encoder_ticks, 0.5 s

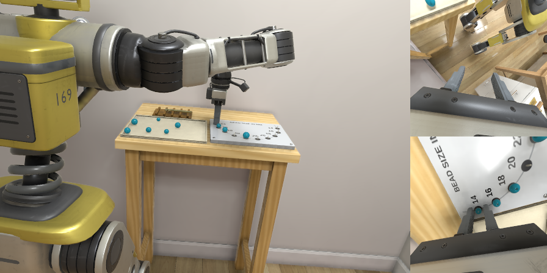R joints 103 53 -116 89 -82 75 -59, 484 -312 22, 0 0 -100, -100 -4 0, 23. L joints 94 40 -92 92 -61 102 -69, 386 161 105, -46 -11 -88, -75 58 32, 60. Torso joints 371. Base. Camera -505 -369 358, 92 9 -38, 13 -99 9
3216,2649,731,3061,1117,2900,1379,23,3116,2506,1004,3100,1355,3205,1258,60,371,0,0,2048

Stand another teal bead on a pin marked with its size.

3228,2652,735,3070,1117,2911,1384,21,3116,2506,1004,3100,1355,3205,1258,60,371,0,0,2048
